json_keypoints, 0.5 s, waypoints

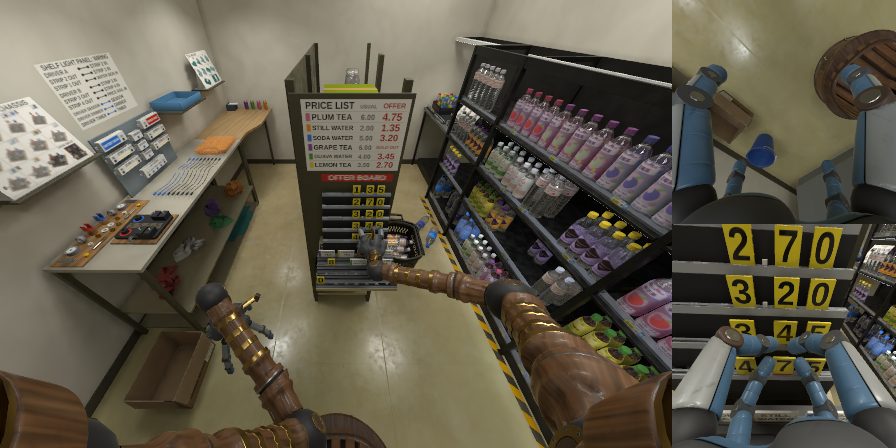R 904 -167 177, 97 -2 -25, -18 -73 -66, 35, tips 0 -25 174, 20 0 173, 5 29 177, -27 -5 176. L 445 354 99, 0 0 -100, 0 -100 0, 195, tips 0 110 179, 110 0 179, 0 -110 179, -110 0 179. Base. Head 0 43. Camera 120 -1 973, 73 0 -68, 0 -100 0
{"right": {"points": [787.3, -164.8, 206.3, 908.6, -147.3, 194.7, 898.6, -187.2, 158.9], "thumb": [0.0, -24.8, 174.4], "index": [20.3, 0.0, 173.3], "middle": [4.8, 29.4, 176.6], "ring": [-27.3, -5.4, 176.2]}, "left": {"points": [444.9, 354.1, 218.6, 444.6, 246.6, 98.4, 444.6, 462.0, 98.8], "thumb": [0.0, 109.7, 178.8], "index": [109.8, 0.0, 178.8], "middle": [0.0, -109.8, 178.8], "ring": [-109.8, 0.0, 178.8]}, "base": [0.0, 0.0, 0.000], "head": [-0.001, 0.749]}

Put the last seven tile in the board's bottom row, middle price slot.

{"right": {"points": [786.5, -164.6, 201.1, 906.4, -152.5, 184.5, 899.2, -181.4, 158.5], "thumb": [0.0, -25.0, 175.1], "index": [22.3, 0.0, 173.3], "middle": [0.9, 21.4, 173.6], "ring": [-21.2, -1.3, 173.2]}, "left": {"points": [444.8, 354.2, 218.5, 444.7, 246.6, 98.4, 444.7, 462.0, 98.6]}, "base": [-0.1, -0.1, 0.000], "head": [-0.002, 0.750]}
